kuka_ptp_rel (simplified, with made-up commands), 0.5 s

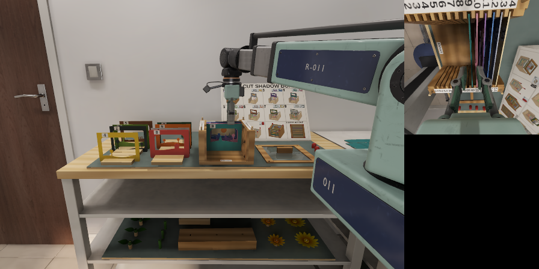R joints 70 97 71 71 0 -97 -68, 252 -561 946, 0 0 -100, -3 -100 0, 21. Torso joints 612. Base. Camera 371 268 1108, -1 -97 -25, -100 1 -1

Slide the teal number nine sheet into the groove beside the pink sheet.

PTP_REL {A1 -3.13, A2 2.82, A3 5.5, A4 5.5, A5 0.00, A6 -2.88, A7 3.13}
